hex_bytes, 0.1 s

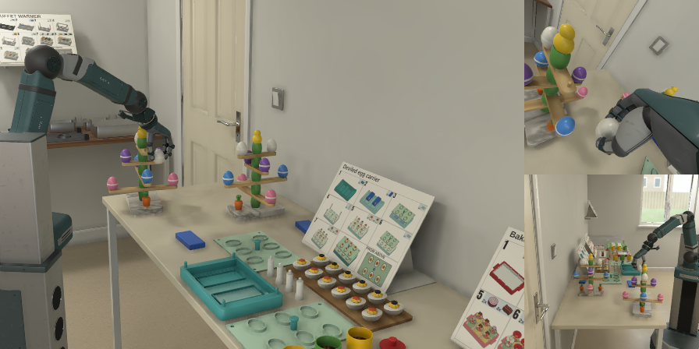R -351 505 2006, -6 100 6, 67 0 74, 32, tips 15 22 124, 21 68 125, 4 69 125. Base. Camera 745, 1 27 96, 100 -3 0

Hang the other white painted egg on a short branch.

91985379A8077FF77DD25800800800800800800800800800800800800
